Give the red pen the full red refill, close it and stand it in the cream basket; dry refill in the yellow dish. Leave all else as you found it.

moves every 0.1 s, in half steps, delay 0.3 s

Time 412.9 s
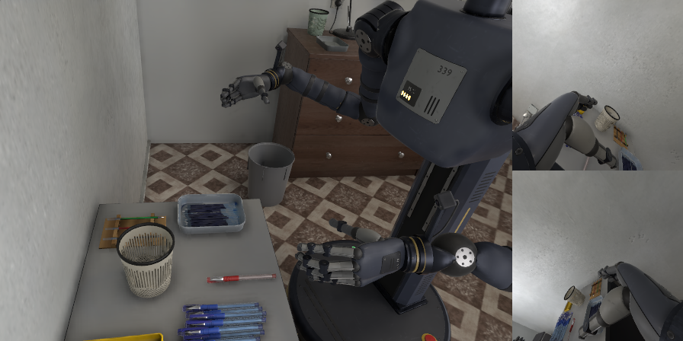C536 R504606484495514401400501506096t515488623i521606624m504606625r487607622l472604602e606621514 L540612361422523558561514578096t515512623i521394624m504394625r487393622l472396602e671612342

hold
B500500506
B499500520
B498500539
R500498498 L502500498 B498500552
B498500556
R498500498 B498500550
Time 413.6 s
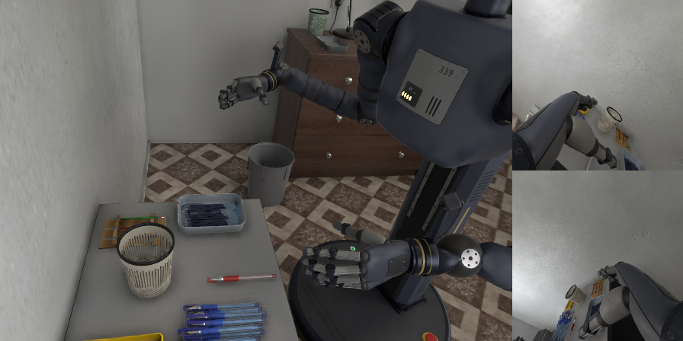C536 R502607480499514401400501502096t515488623i521606624m504606625r487607622l472604602e604621514 L543612358419523555558514580096t515512623i521394624m504394625r487393622l472396602e674612343

B499500536
B499500518
R500500502
R501500504 L498500502
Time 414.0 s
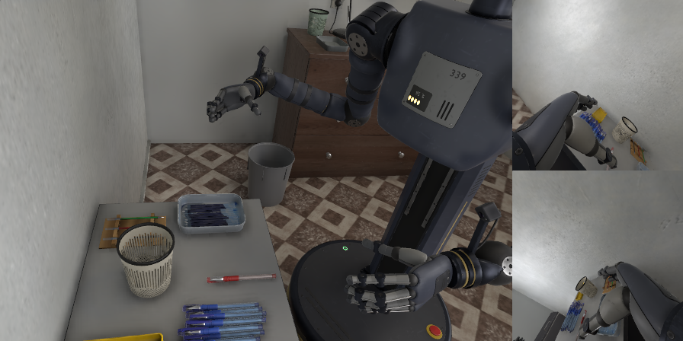C536 R497606461514514402401501486096t515488623i521606624m504606625r487607622l472604602e592621511 L557612347412523541545514588096t515512623i521394624m504394625r487393622l472396602e688612353

hold
hold
hold
hold
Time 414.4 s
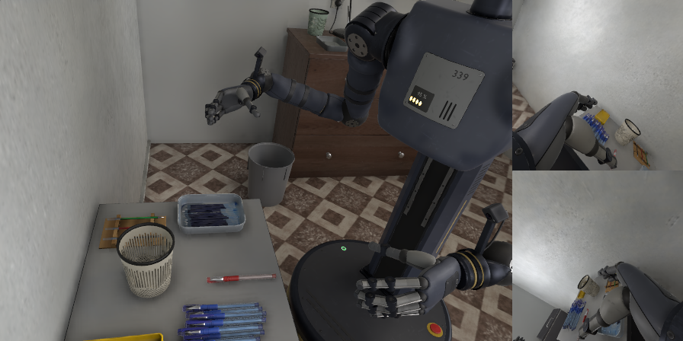C536 R497606459516514402401501484096t515488623i521606624m504606625r487607622l472604602e590621510 L558612346411523540543514589096t515512623i521394624m504394625r487393622l472396602e691612355

Ri499500500m500496500
Ri497500500m500476497r500484501l500495502
Ri496500500m501449480r500456492l502471507
Ri495500500m502445456r502438465l506442491
Rm502465456r503452448l507441463
Rm501488473r502478457l505467455
